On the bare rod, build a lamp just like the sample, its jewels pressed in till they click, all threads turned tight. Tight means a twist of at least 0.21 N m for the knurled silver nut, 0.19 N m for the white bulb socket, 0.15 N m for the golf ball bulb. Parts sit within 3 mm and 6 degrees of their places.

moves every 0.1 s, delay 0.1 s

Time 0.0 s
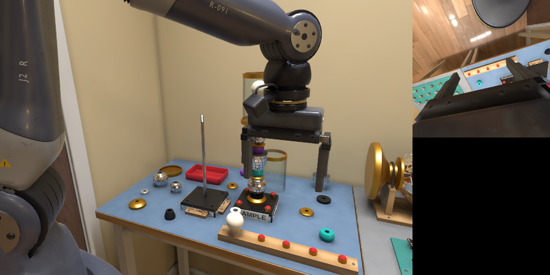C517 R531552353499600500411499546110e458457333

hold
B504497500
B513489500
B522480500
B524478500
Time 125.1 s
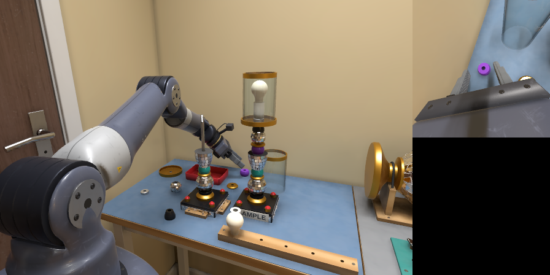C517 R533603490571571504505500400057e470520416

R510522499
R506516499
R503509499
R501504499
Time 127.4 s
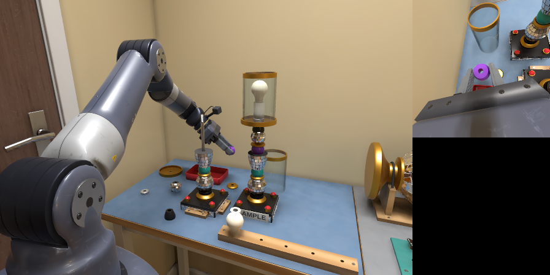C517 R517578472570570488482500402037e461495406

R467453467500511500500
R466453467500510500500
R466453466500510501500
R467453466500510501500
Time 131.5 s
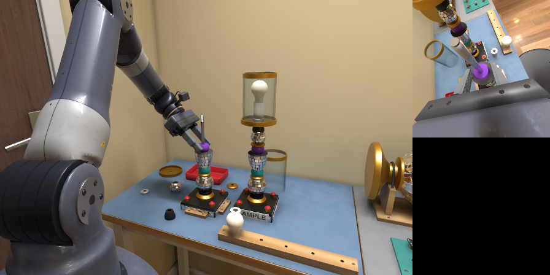C517 R497565436563571467454500411050e452473388

hold
hold
R494494503
R488491508500501500500
R484493515501503500500
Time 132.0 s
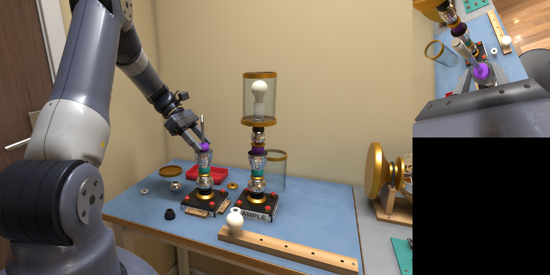C517 R496564437563571467454500411050e452473388

R485500520501505501511
R487510527500506501500
R492520532500506501500
R505529532501502502500
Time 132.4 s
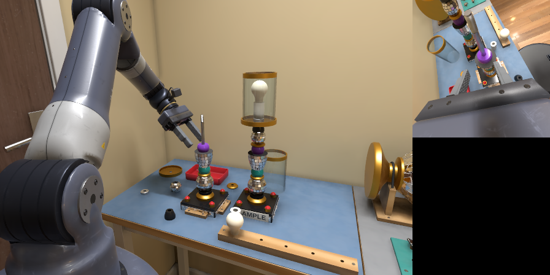C517 R490564446560571464448500414061e450479395

R520533529502497503500
R533539526503495504500
R542542523503495503500
R546541519501496500500
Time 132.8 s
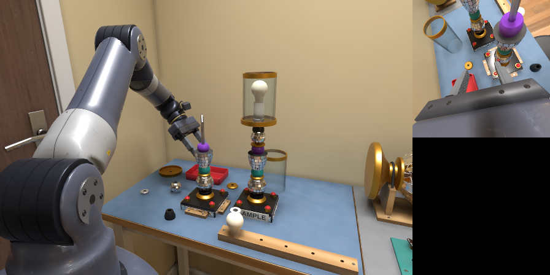C517 R499581461557575466450500414061e457497409

R543538516499496497500
R532531510498497495500
R521523505499498496500
R512515502500499498500
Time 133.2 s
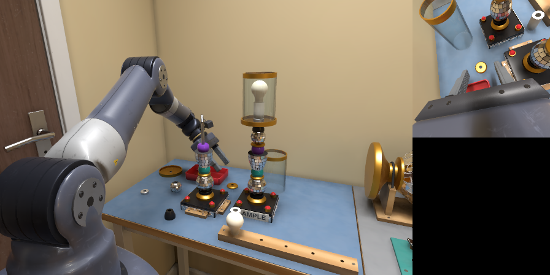C517 R514596467561572467453499412061e463510414

R506510500500499499500
hold
R501500499
hold
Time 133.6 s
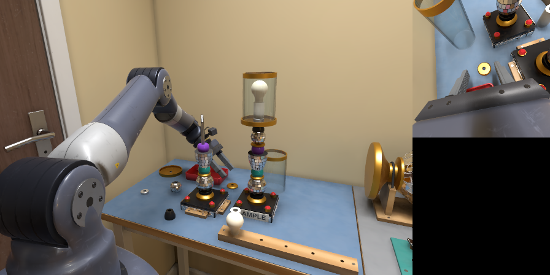C517 R517601467563571468454500411061e464515416

hold
R505508496
R510518493
R511523492
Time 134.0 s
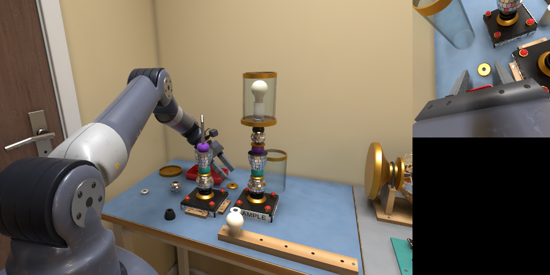C517 R518603466563571468454500411061e465515416

R509521494
R505515496
R502510498
R501504499
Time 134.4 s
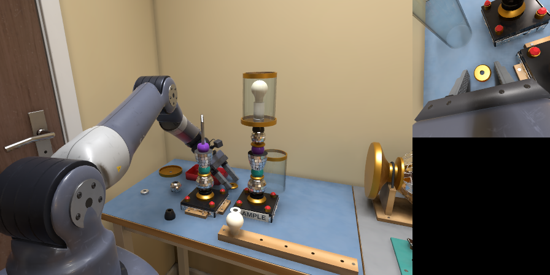C517 R522612464563571468454500411061e467520417

hold
hold
R500499499500500500474
hold
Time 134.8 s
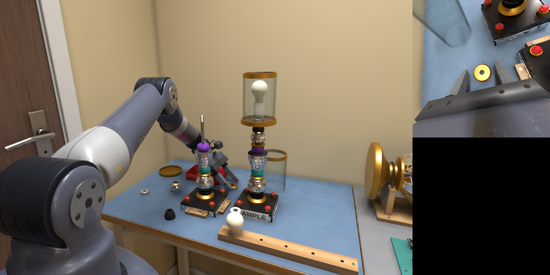C517 R522612465563571468454500411058e468521417

hold
hold
hold
hold
